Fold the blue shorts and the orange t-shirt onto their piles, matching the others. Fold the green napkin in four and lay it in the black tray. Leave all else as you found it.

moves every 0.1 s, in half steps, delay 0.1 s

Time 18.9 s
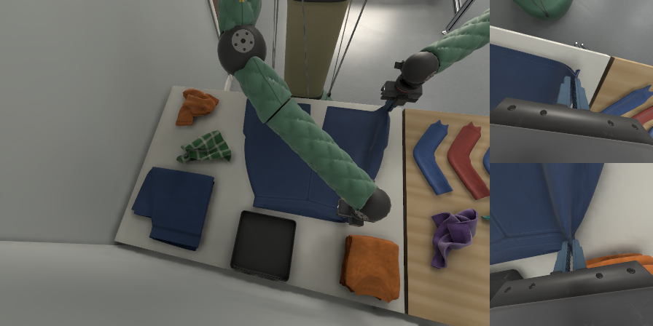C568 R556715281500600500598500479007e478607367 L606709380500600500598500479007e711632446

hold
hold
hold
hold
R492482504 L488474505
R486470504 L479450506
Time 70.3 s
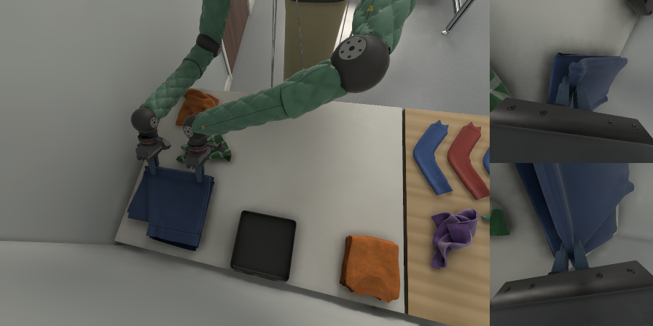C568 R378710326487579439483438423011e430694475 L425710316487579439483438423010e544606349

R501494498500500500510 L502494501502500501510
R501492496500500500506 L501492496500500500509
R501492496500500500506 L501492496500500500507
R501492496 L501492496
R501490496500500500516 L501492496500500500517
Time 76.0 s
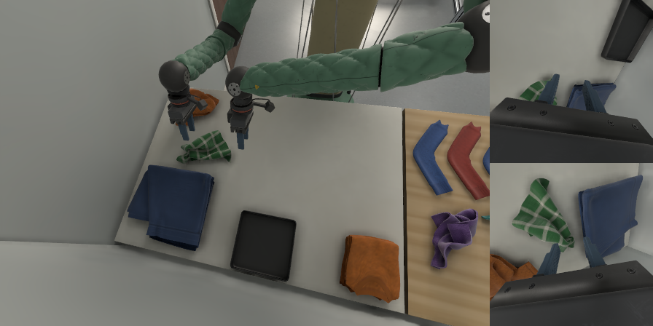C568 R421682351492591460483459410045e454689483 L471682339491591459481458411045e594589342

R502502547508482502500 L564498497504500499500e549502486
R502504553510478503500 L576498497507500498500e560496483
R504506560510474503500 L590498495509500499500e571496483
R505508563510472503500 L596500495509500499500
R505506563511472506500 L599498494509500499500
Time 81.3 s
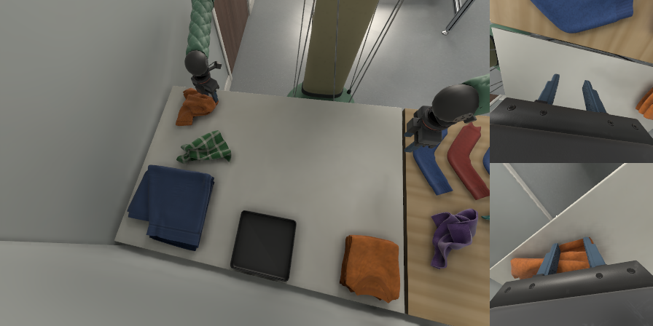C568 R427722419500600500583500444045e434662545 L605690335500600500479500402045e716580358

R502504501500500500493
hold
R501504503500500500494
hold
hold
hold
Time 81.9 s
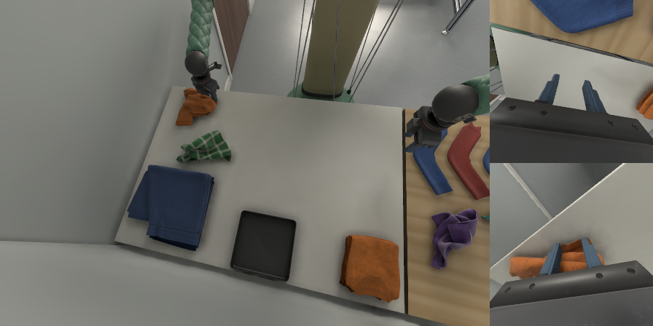C568 R427722418500600500583500444039e434662545 L605690335500600500479500402045e716580358

R501504503500500500494
hold
R501504503500500500494
hold
R501504503500500500493
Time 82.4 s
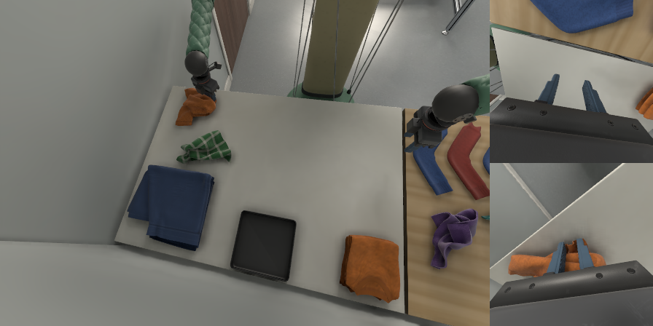C568 R427722418500600500583500444022e434662545 L605690335500600500479500402045e716580358

hold
R501504503500500500495
hold
R501504504500500500496
hold
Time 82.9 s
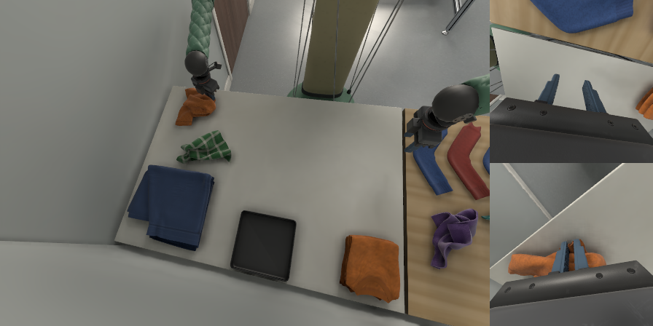C568 R427722418500600499583500444011e434662545 L605690335500600500479500402045e716580358

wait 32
R501504503
hold
hold
L501498503
hold
hold
hold
hold
hold
hold
hold
hold
hold
hold
hold
hold
hold
hold
hold
hold
hold
hold
R503502503502504501500
R506500502502508501500
R508498501500510500500
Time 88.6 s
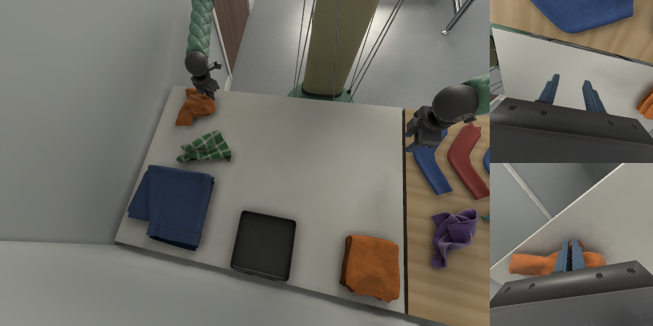C568 R427722418500600500582500443006e434662545 L605690335500600500479500402045e716580358

R513496500500514500500
R515492499500520500500
R518490497500524500500
R521488494500526500500
R525488493500528500500
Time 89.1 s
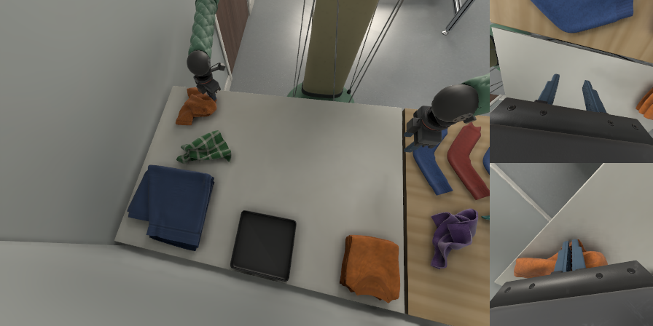C568 R430721418500600500572500431005e438667544 L605690335500600500479500402045e716580358

R525490493500530500500
R528494492500532500500
R528494490500532500500
R530496491500532500500
R533498489500532500500
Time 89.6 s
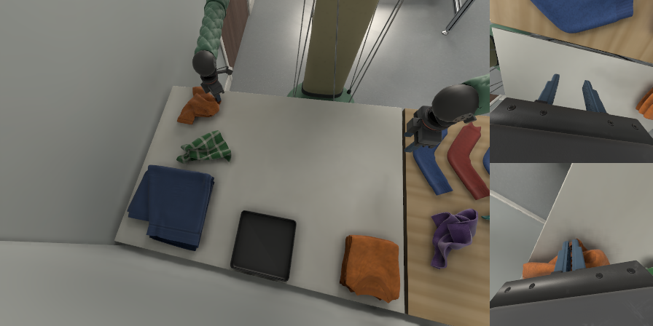C568 R436719415500600500551500414005e447675540 L605690335500600500479500402045e716580358

R533498488499532502500
R534498486499532502500
R536498486500532500500
R537498482500532500500
R537498482500530500500
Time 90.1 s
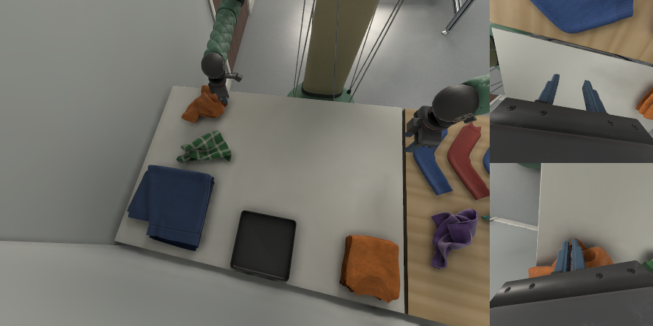C568 R445719411500600500523500403005e460685535 L605690335500600500479500402045e716580358

R540498481498530499500
R541498482498530499500
R544498480500532500500
R545498479500532500500
R545498477500528500500e547526458
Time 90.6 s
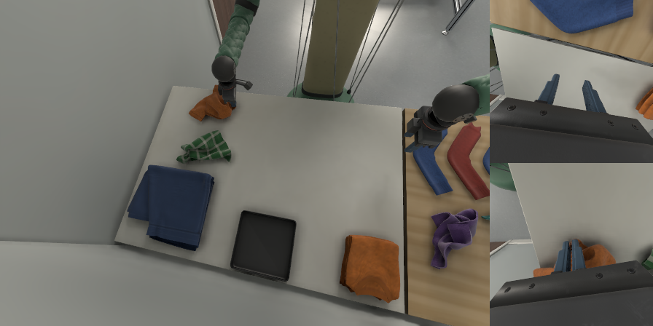C568 R456719406500600500495500400005e474694527 L605690335500600500479500402045e716580358

R547498477500522500500e540522460
R550498474500514500500e534520458
R556498470500508500500e533518456 Le494496494
R561498467500504500500e531516455
R562498463500504500495e532516451
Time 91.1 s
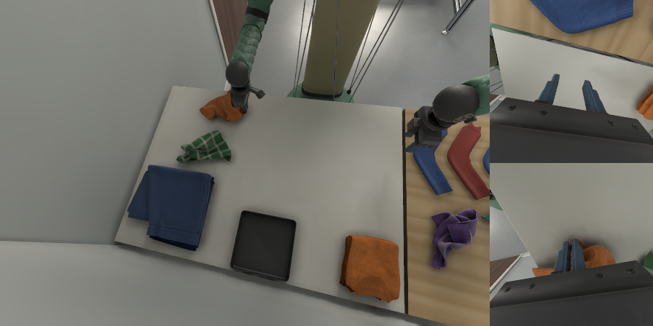C568 R467719399500600500477500403005e485699519 L605690335500600500479500402045e716579358

R567500461e535516448
R570498459498502499500e535516448
R572498458498504499500e538514445
R572498460
R574498459500504500500
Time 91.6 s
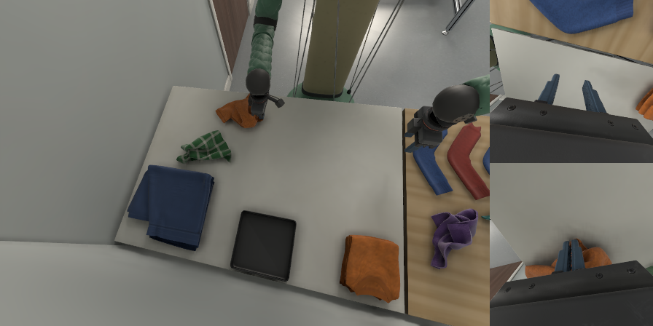C568 R487719387499600500474500403004e494703507 L605690335500600500479500402045e716579358

R575498461500504500500
R574498465499504497500e543508451
R575498469499504497500e541506456
R572498472
R571498474500498500500
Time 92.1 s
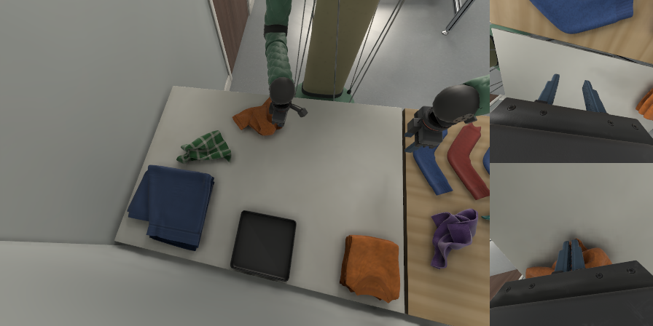C568 R507719376500600500471500404004e506706496 L605690335500600500479500402045e716579358

R573498475
R571496476500498500500
R572498477498496499500e532500464
R574500477e531498462
R574498477500496500500
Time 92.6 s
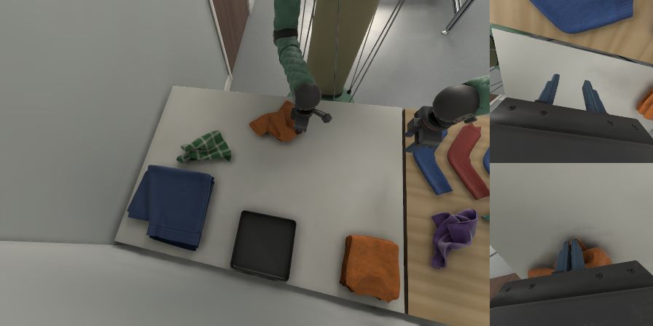C568 R526719369500600500473500404004e516706488 L605690335500600500479500402045e716579358

R574498477
R572500479500496500500
R573498481
R566498483498496499500e531494468
R561496486e526494471
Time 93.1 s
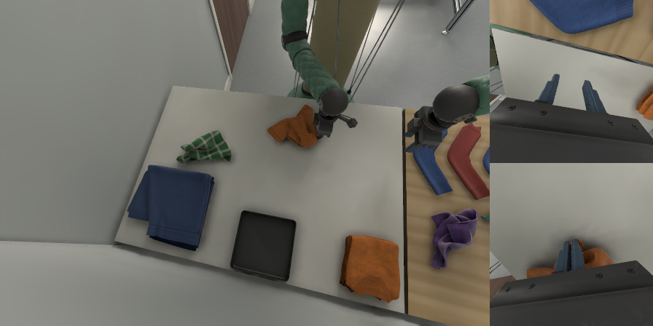C568 R546720363499600501476500403004e526705481 L605690335500600500479500402045e716579357

R549498490501498498500
R540498494501498498500
R531498495
R521498498
R511498499
